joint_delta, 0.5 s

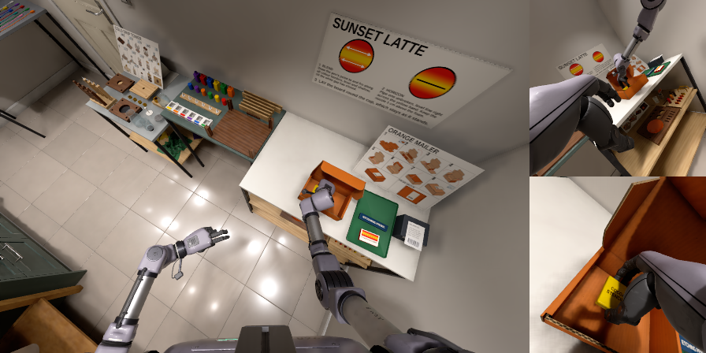R joints 5 -4 62 -36 -41 54, 485 -285 62, 0 -1 -100, 84 -54 0, 53, tips 14 13 124, 24 81 126, 5 81 125, -12 43 56, -28 40 51. L joints -31 28 109 97 -54 -88, 250 190 163, 17 -48 -86, -40 76 -51, 70, tips 15 -4 125, 24 -89 126, 5 -89 126, -11 -40 66, -27 -38 60. Torso joints 739. Base. Camera 216 -1 976, 36 -1 -93, -2 -100 0

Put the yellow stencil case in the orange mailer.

R542514342413595624485t501518498i499490499m500491498r500500500l500500500 L501500499500499500499t500500500i500500500m500500500r500500500l500500499 B500500500
